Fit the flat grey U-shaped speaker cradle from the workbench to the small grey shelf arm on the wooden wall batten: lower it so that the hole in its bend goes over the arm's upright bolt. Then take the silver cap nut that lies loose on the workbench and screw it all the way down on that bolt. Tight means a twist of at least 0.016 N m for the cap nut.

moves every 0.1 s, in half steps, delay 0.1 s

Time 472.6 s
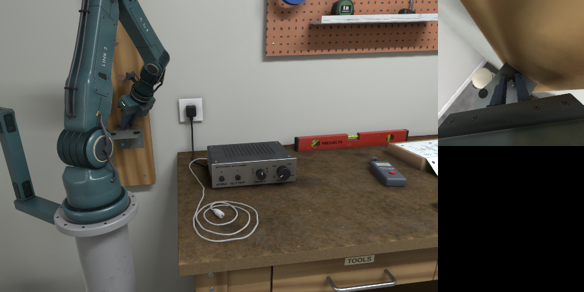C520 R421571499447577537558500582019

R499500502500526500500
R501500503500546500500
R501500504500562500497
R501500504500568500506
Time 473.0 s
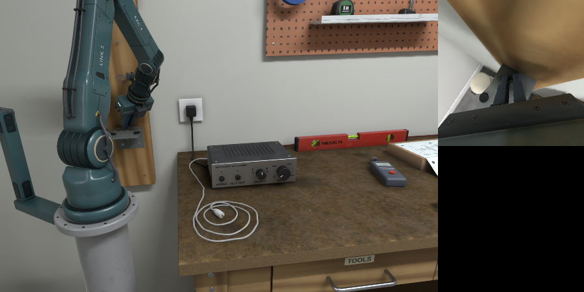C520 R422571500455577546572500570010

R501500503499562502500
R501500503499556502500
R501500503499552502500
R501500503499550502500
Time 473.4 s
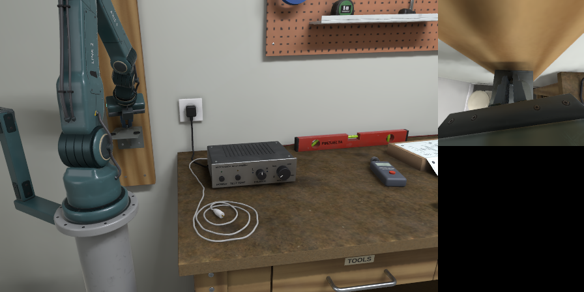C520 R422571500480577561595499532010

R502500501499550502500
R502500501499548502500
R502502501499548502500
R502502501500552500500
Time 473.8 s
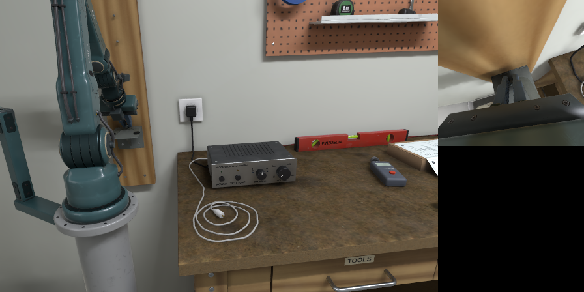C520 R423571500502577564600500497010

R502500501500556500500
R503500499501562503500
R503500499501564503500
R503500499502554501500
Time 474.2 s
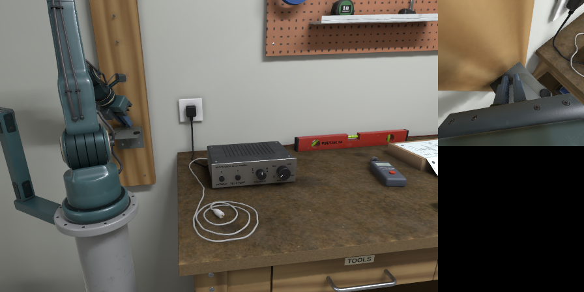C520 R423571500527577558591499459010

R500500500500538500500
R500500500499520502500
hold
hold
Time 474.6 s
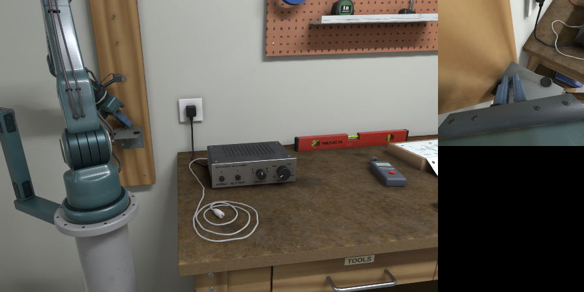C520 R424571500542577548575499434010

R499500502500500500510
R499500502500498500509
R497500501502486501500
R497500501502472501500
R497500503500454500500
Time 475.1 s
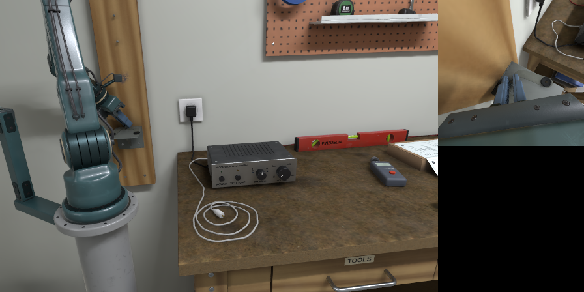C520 R424571500541577550577500437010

R497500501500442500500
R497500501500438500500
R496500499500440500500
R496500499500444500500
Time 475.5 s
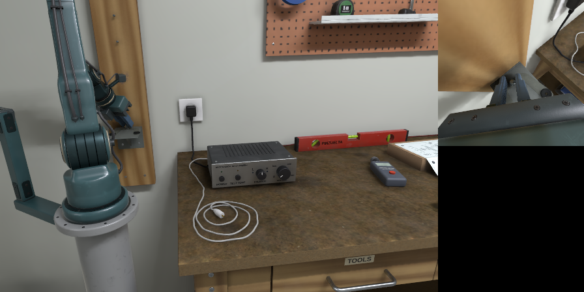C520 R423571500520577561595500469019

R496500499500448500500
R497500501500450500500
R497500501500452500500
R498500499500450500500
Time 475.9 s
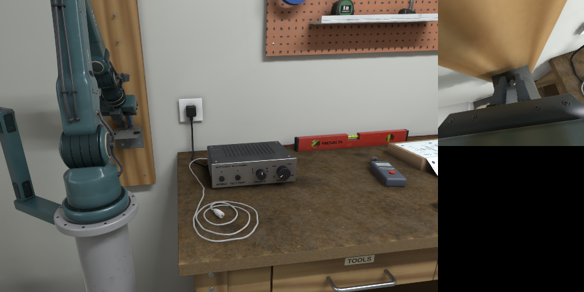C520 R422571500497577564600500505019

R496500499500448500500
R496500499500446500500
R496500499500442500500
R496500499500434500500
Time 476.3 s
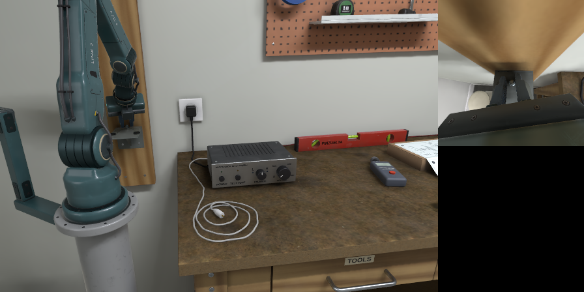C520 R422571500474577559592500540019

R494498498500432500500
R497500497502440501500
R499500496502458501500
R501500498500478500500
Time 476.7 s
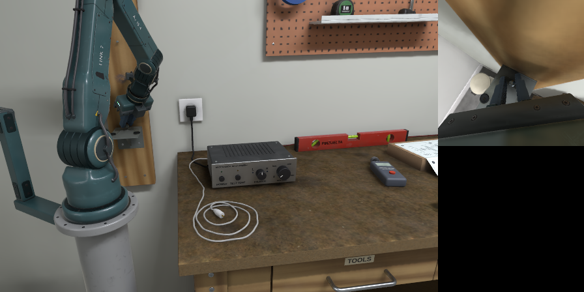C520 R421571500451577542565500576019

hold
hold
R498502499
hold
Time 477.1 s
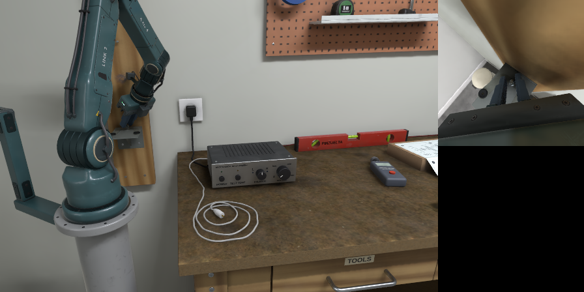C520 R421571499447577537557500582019

R500500500500500500489
R499500502
R499500502500508500500
R499502502500520500500
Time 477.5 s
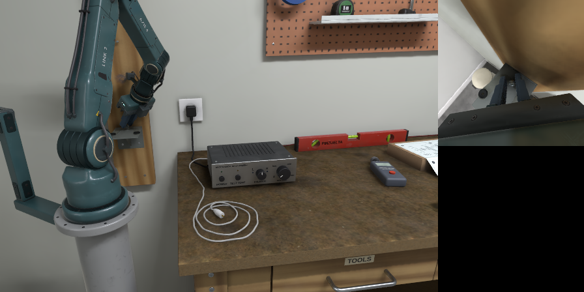C520 R421571499447577537558500582019

R502500501500538500500
R502500501500556500500
R504500501500566500500
R504500501497566501500
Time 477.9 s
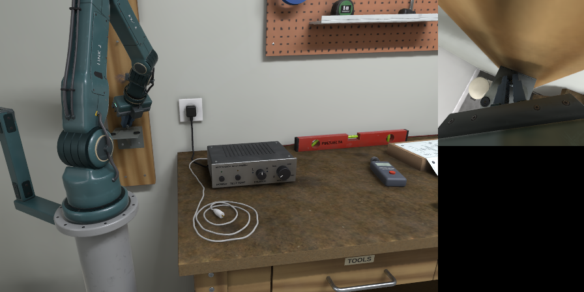C520 R421571500461576552579499561010

R502500501497562501500
R503502499497556501500
R503502499499550502500
R503502499499548502500
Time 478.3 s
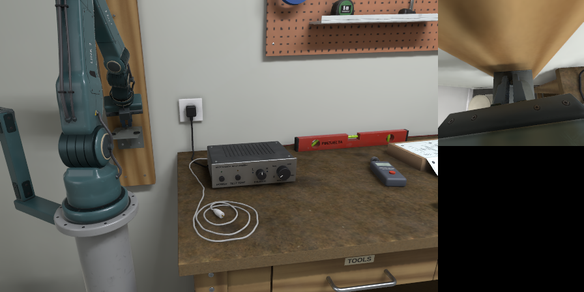C520 R422571500486576563597500523009

R503502499497548501500
R501502498497548501500
R501502498497552501500
R501502496500556500500
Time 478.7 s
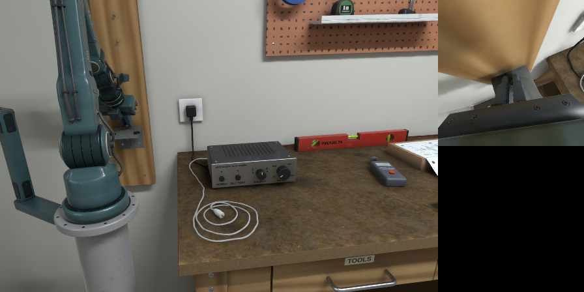C520 R423571500507577564599500489009

R501502496500560500500
R501502496499562502500
R499502496499558502500
R499502496499548502500
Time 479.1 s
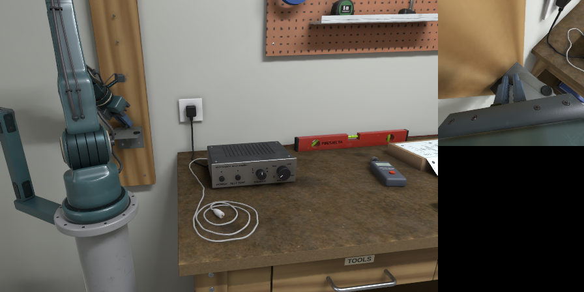C520 R424571500533576556586500449010

R499502497499530502500
R497502497
hold
hold
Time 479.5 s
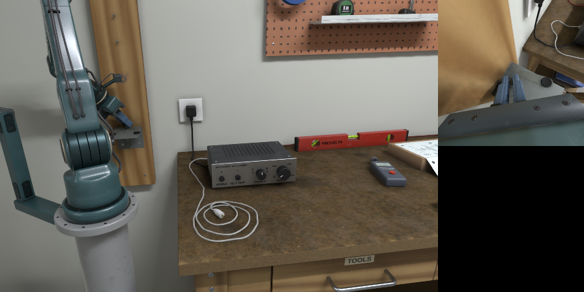C520 R424571500543576549575500434009

R500500500500500500500
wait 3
R498500499499498502510
R498502499497496501500
R496502499497486501500
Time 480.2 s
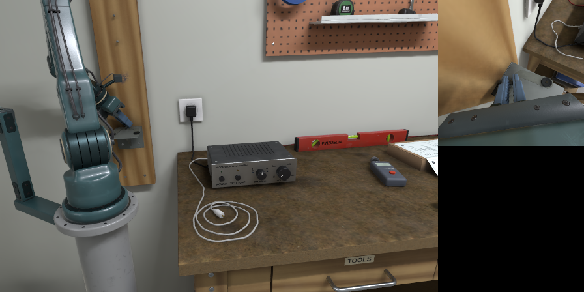C520 R424571500542576549576500434009

R496500501500474500500
R497500501500456500500
R497500501500442500500
R497500501500438500500
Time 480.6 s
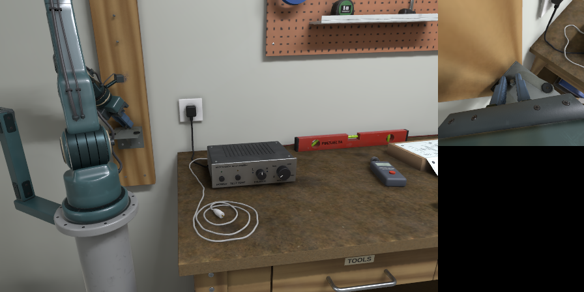C520 R423572500530577557588500453019

R497500501500440500500
R496500501500444500500
R496498501500448500500
R496498501500450500500
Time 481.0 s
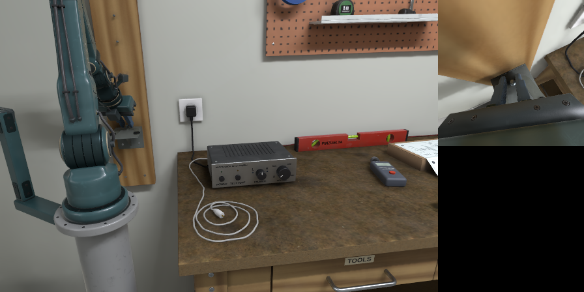C520 R423572500505577564600500493019

R498500499500452500500
R496500499500450500500
R496500499500450500500
R496498499500444500500
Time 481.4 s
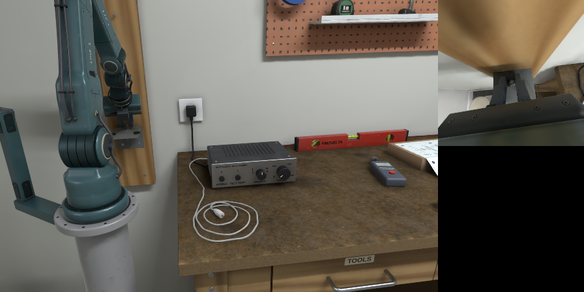C520 R422572500483577562596500527019

R496500499500440500500
R496500499500434500500
R496500499500432500500
R497500497502442501500
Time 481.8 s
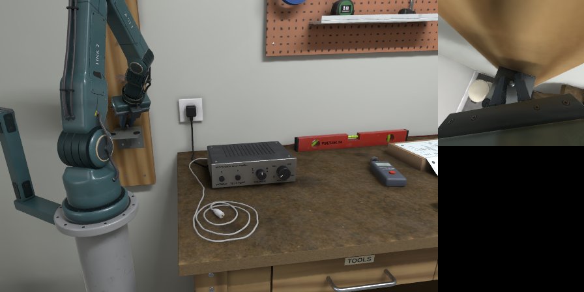C520 R421571500459577549576500564019

R497502497500458500500
R499500497500478500500
R500500500500492500500
hold
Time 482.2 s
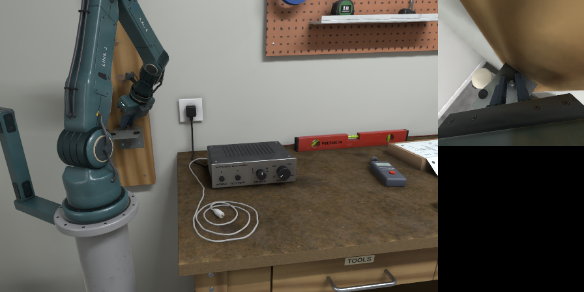C520 R421571499448577537558500582019

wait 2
R500500500500502500489
R500500500500504500500
R500500500500514500500
R502500501500528500500
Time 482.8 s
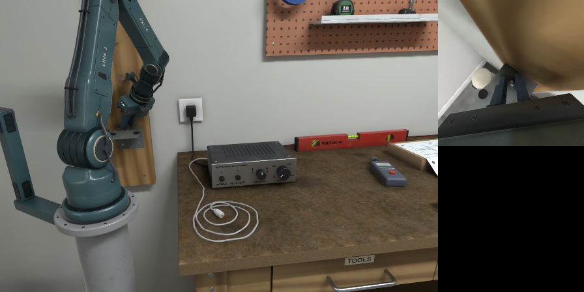C520 R421572499448577538558500581011

R501500503500546500500
R503500503499562502497
R503500503499566502505
R503500503497564501500
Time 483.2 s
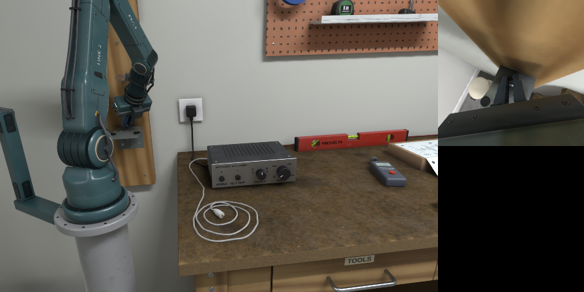C520 R422572500461576552580500560010

R502500501498556499500
R502502501500552500500
R502502501499548502500
R502502501499548502500
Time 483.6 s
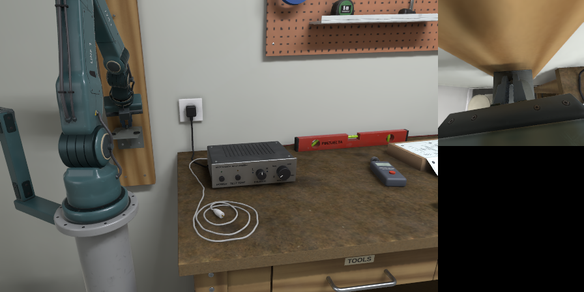C520 R422571500486576563597499523010

R503502499499548502500
R503502499499550502500
R503502499497552501500
R503502499499556502500
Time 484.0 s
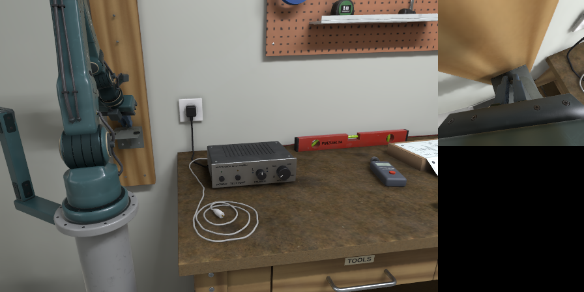C520 R423571500508576564599499489010

R503502499499562502500
R503502499499564502500
R503502499499554502500
R501502498501538503500
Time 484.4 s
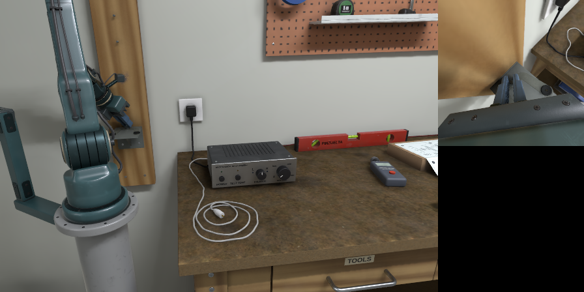C520 R424571500534576555586499449010

R500502500499520502500
R498502499499508502500
hold
hold
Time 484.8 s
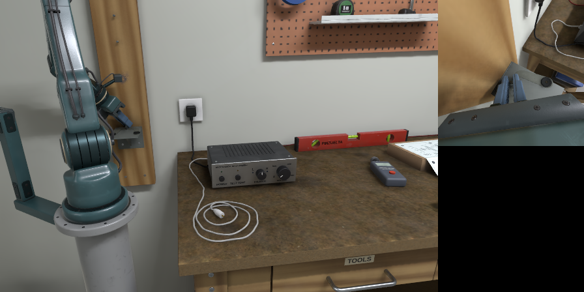C520 R424571500543577548575500434010

R498502499499498502510
R498502499499496502509
R497502501500486500500
R497502501500474500500
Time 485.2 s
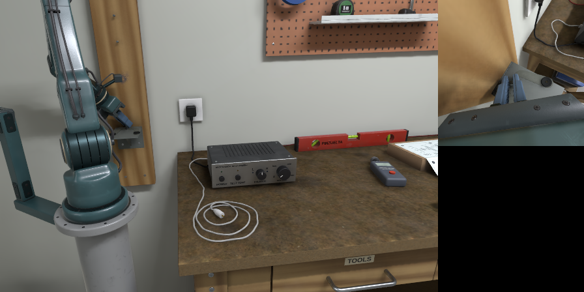C520 R424571500542576549575500434010

R497500501498454499500
R497500501497440501500
R497500501500438500500
R498500499502440501500
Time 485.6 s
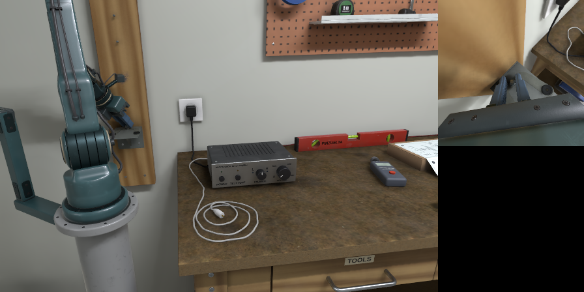C520 R423572500527577558591500458019

R496500501500446500500
R497498501500448500500
R497500501500450500500
R498500499500450500500
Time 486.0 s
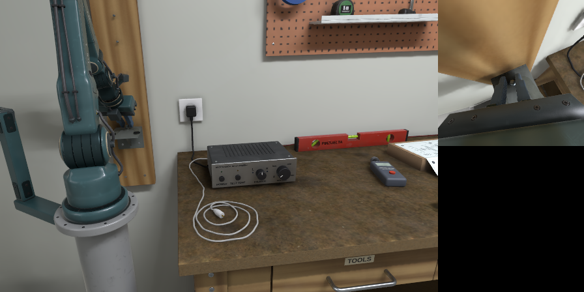C520 R423572500502577564600500496019

R496500499500450500500
R496500499500448500500
R496500499500444500500
R496498499500440500500
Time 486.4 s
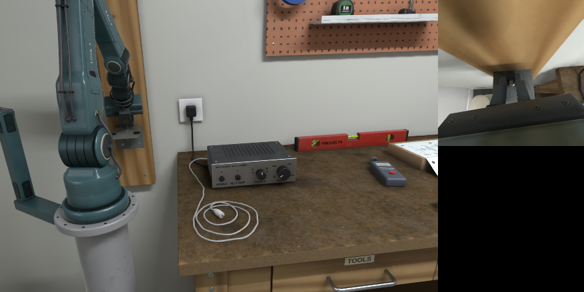C520 R422572500480577561595500531019

R494500498500434500500
R494500498500432500500
R497500497500442500500
R499500497500458500500
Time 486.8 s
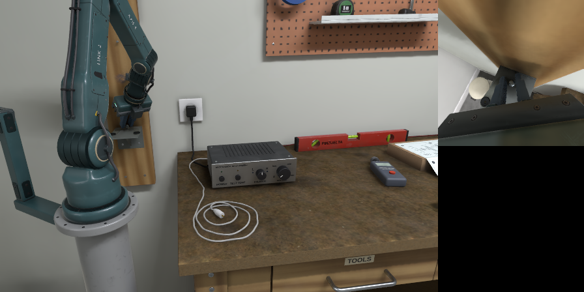C520 R421572500456577546572500569019

R499500497500478500500
hold
hold
R500500500500500500500
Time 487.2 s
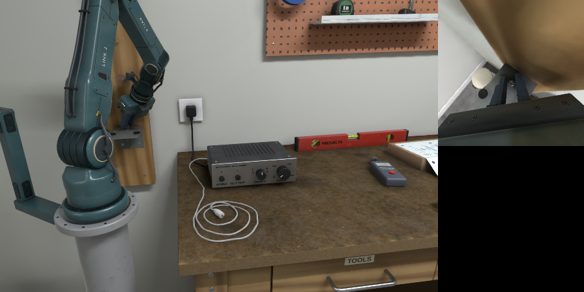C520 R421571499448577537558500582019

hold
R499500502500500500489
R499502502
R500502500500508500500
R502500501500520500500
R501500503500538500500
R503500503500556500500
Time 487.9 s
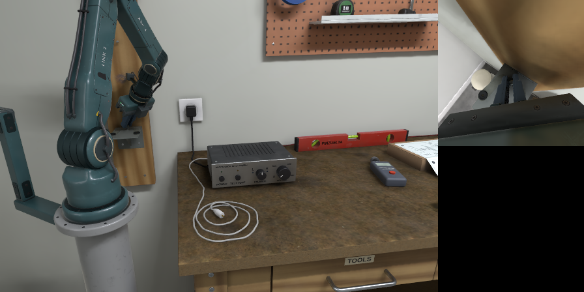C520 R421572500450577540563500578010

R503500503500566500500
R504500501499566502500
R504500501499560502500
R504500501499554502500
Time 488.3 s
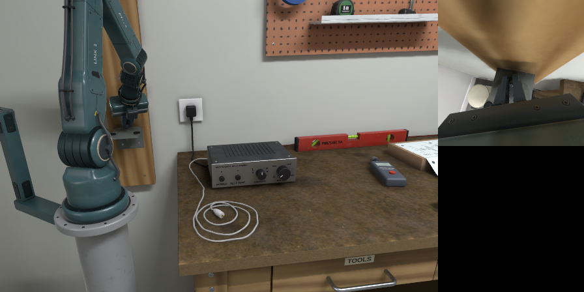C520 R422572500471577557589500545009

R504502501498550499500
R504502501497548501500
R503502499499548502500
R504502499499548502500
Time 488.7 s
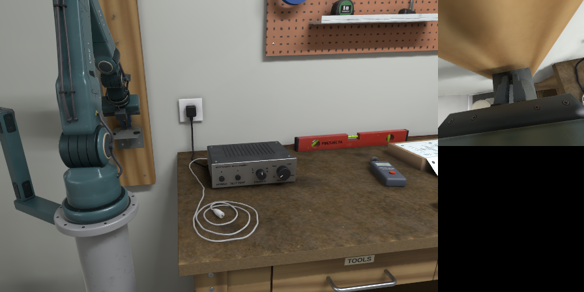C520 R423572500494577564599500510009

R503502499500552500500
R503502499498554499500
R504502499499558502500
R503502499499564502500
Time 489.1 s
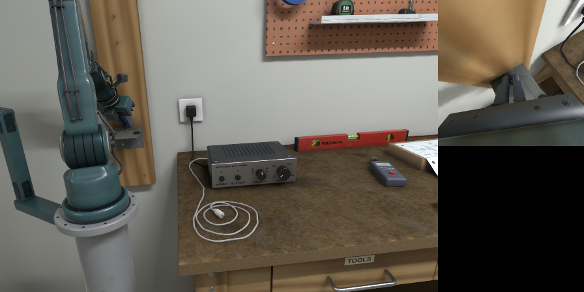C520 R423572500517576562597499474009

R503502499499560502500
R503502499499548502500
R501502498499530502500
hold
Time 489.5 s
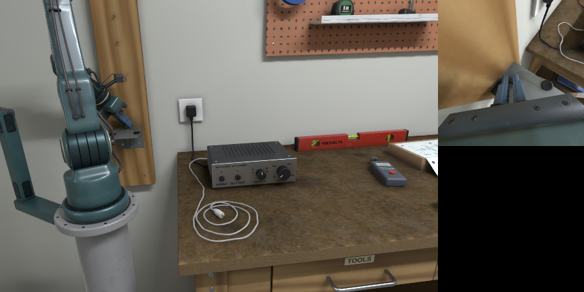C520 R424572500540577551579500439009

hold
hold
R500502500500500500510
R499502502500496500500
R497502501500486500500
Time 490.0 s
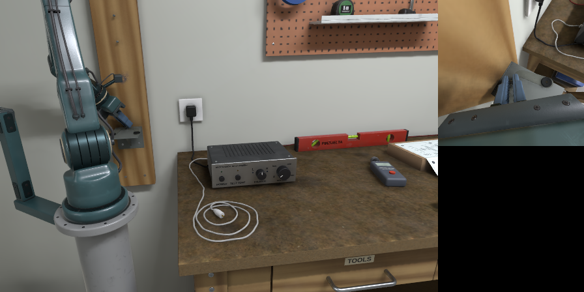C520 R424572500542577548575500434009

R497502501500474500500
R499500502500456500500
R499498502499442502500
R497498501499438502500
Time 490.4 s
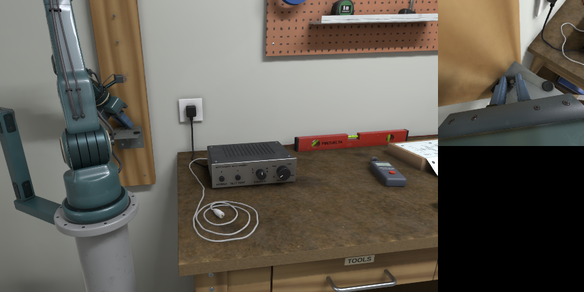C520 R424572500533577555586500449019

R496500501500440500500
R496500501502444501500
R498500499502448501500
R498500499500452500500
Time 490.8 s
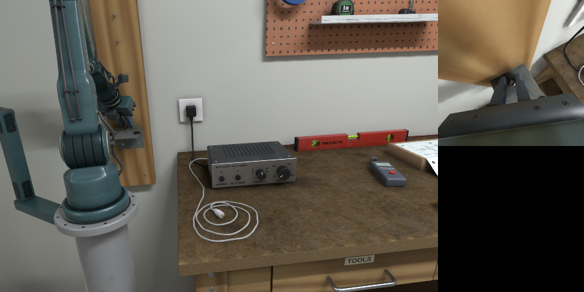C520 R423572500507577564599500488019

R496500501500452500500
R496500501500450500500
R496500499500448500500
R496498499500444500500
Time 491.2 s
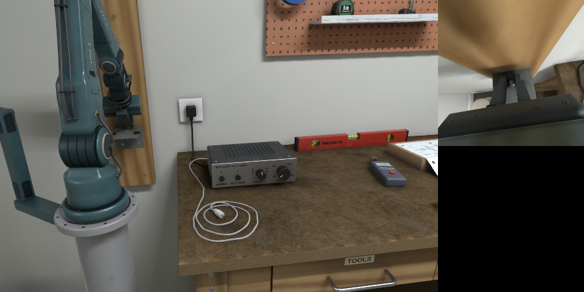C520 R422572500485577562597500522019

R496498499500440500500
R496500499500434500500
R495500496502432501500
R497500495502444501500
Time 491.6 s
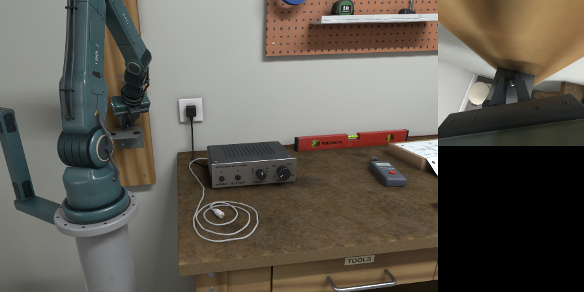C520 R422572500461577551580501560019

R499500497500460500500
R498502499500478500500
hold
hold
